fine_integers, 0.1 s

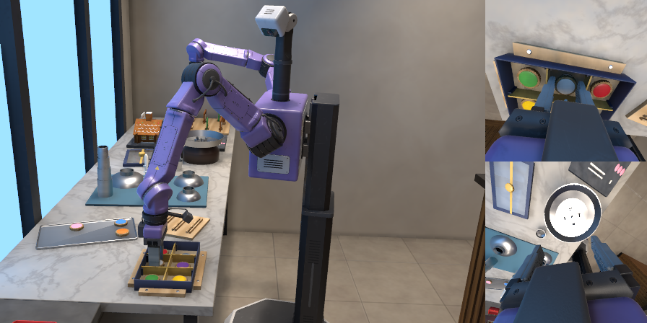R 477 -436 312, 0 0 -100, -66 -75 0, 94. L 316 554 27, 0 0 -100, 16 -99 0, 42. Base. Camera -119 1708 723, 16 -94 -31, -98 -18 3
47742,-43626,31195,-29382,11118,21,9400,31650,55423,2700,31308,2564,-6,4227,0,0,0

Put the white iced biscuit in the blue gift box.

47735,-43627,31193,-29383,11118,23,9400,31665,55423,2164,31306,2564,-12,4527,1,-1,-1
